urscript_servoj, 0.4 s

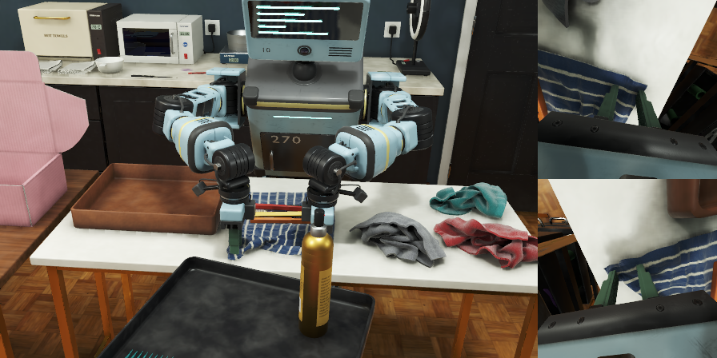R joints 135 18 -101 63 101 -86 -46, 654 -130 820, 1 1 -100, -100 0 -1, 31. L joints 133 9 -100 60 101 -87 -40, 641 62 817, 0 0 -100, 100 0 0, 30. Torso joints 262. Base. Camera 1674 38 1477, -90 -8 -43, -9 100 1
servoj([2.3482, 0.3102, -1.7634, 1.1065, 1.7618, -1.4930, -0.7979]) # right
rq_move(183) # right
servoj([2.3289, 0.1604, -1.7381, 1.0408, 1.7565, -1.5159, -0.7032]) # left
rq_move(185) # left
set_torso([0.262])
set_base([0.000, 0.000, 0.0000])

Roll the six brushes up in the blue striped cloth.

servoj([2.3390, 0.3105, -1.7637, 1.1082, 1.7538, -1.4853, -0.7961]) # right
rq_move(192) # right
servoj([2.3394, 0.1592, -1.7717, 1.0445, 1.7783, -1.4904, -0.7055]) # left
rq_move(192) # left
set_torso([0.261])
